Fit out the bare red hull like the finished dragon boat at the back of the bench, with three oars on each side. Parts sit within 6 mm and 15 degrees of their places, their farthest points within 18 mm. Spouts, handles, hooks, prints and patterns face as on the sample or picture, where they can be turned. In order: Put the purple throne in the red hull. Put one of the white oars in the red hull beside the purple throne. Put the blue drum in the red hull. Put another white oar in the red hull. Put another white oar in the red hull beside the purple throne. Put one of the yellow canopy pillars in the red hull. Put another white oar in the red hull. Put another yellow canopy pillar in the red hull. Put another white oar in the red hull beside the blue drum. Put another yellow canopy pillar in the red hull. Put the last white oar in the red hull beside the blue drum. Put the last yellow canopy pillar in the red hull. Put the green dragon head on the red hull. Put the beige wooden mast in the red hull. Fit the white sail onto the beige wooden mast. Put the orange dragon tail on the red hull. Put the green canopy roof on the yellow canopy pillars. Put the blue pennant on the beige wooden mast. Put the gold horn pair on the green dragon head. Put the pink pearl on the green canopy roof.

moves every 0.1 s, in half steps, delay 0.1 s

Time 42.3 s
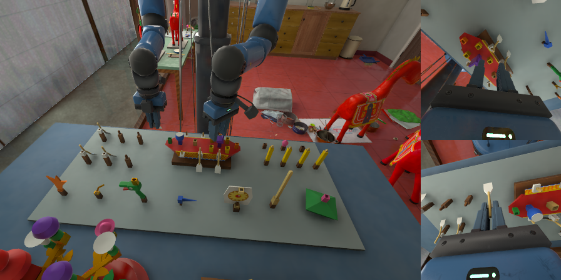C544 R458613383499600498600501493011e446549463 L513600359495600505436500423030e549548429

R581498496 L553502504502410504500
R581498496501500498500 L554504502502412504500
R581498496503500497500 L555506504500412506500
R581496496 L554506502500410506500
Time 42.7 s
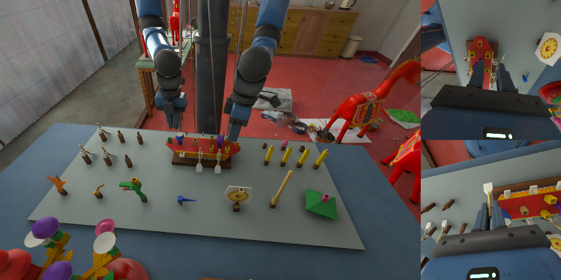C544 R476612382499600498600501493011e445549457 L525601360489599500499500400030e553549436

R581498496 L555506501499410504500
R581498496 L555506501497412503500
R581496496501500498500 L557506502496412505500
R579496498 L558506501496410505500
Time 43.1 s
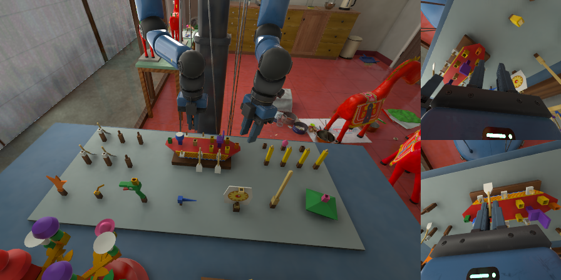C544 R493612381500600499600500493011e449549448 L537602360488599490562500422030e556549445

R578498497 L558506501496412505500
R572502497501500498500 L557506502496416502500
R562504499 L557508502494422500500
R547508498 L554512502497440500500
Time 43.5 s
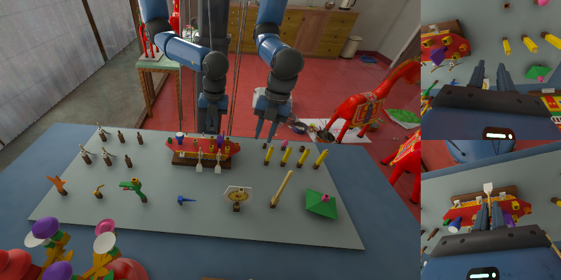C544 R509612381500600500600500493011e456549441 L550604360495598481597500475030e556549451

R533512499 L547516504497460500500
R518514500 L530518502498478499500
R506512500 L514518502
R501506498 L506510500
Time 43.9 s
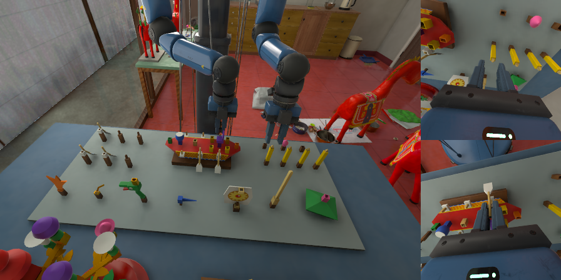C544 R514615381500600500600500493011e459548439 L557608361499598480600500495030e555549452

hold
hold
hold
R499502502 L500506500
R500506503 L500514500
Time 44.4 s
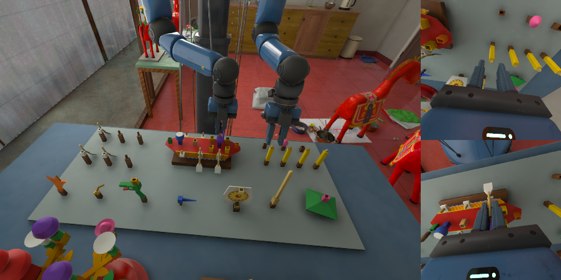C544 R514616381500600500600500493011e459548438 L558609361499598480600500494030e555549452

R502508501 L500522500499502502500
R500510500 L500526500
R500512500 L502530501
R500514500 L500528500
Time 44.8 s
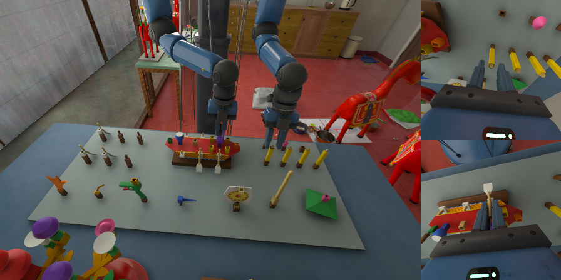C544 R514618381500600500600500493011e459548438 L558615361498598479600500493030e555549452

R500516500 L500520500
R500518500 L500512500500500500478
R500516500 L500508500
R500510500
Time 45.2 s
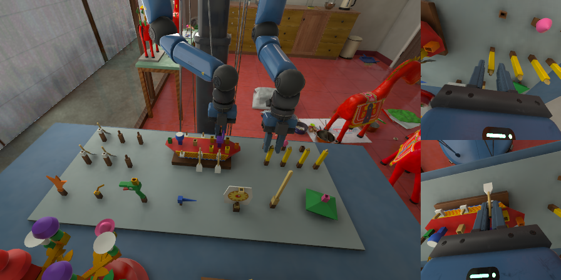C544 R514622381500600500600500493011e460548438 L558618360498598479600500493030e555549452

R499506502
L500500500
hold
hold
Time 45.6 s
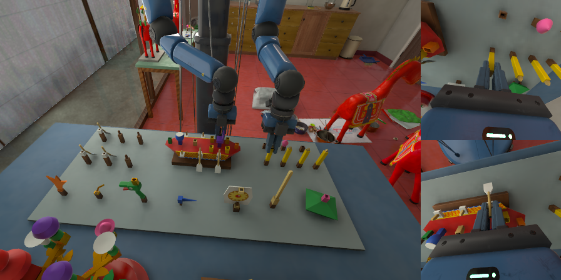C544 R514622381500600500600500493011e460548438 L558618361498598479600500493012e555549452

hold
hold
R499502502499500502513 L500500500500500500504
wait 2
R500500500
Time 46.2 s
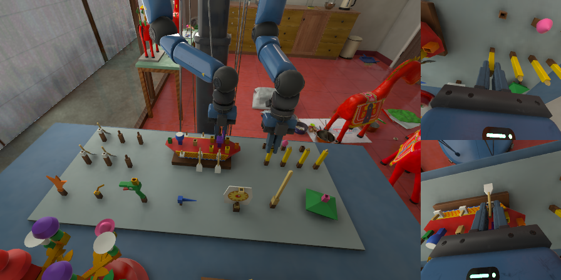C544 R514622381500600499600500493024e460548438 L558618361498598479600500493012e555549452

hold
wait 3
R500498500 L500496500
L500490500
R500492500 L500478500
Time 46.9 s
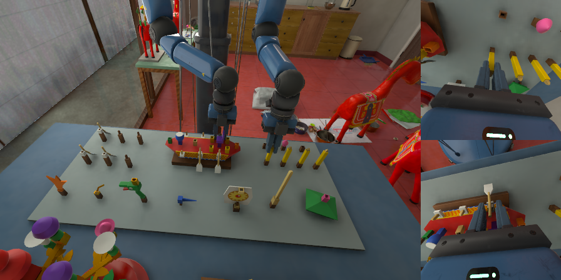C544 R514622381500600499600500493024e460548438 L558617360498598479600500493012e555549452

R499480502 L500466500
R499464502 L498456499
R500452500 L494448498
R497442497500500500504 L484444497
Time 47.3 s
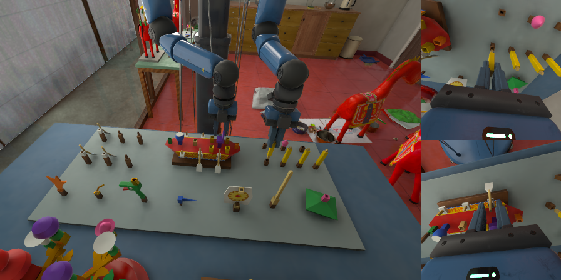C544 R514615381500600499600500493024e459548439 L557608360498598479600500493012e555549452

R490438496 L473446492
R470442492498500499500 L459454486
R439452484497500497500 L445468481
R416468477491500495500 L432478480
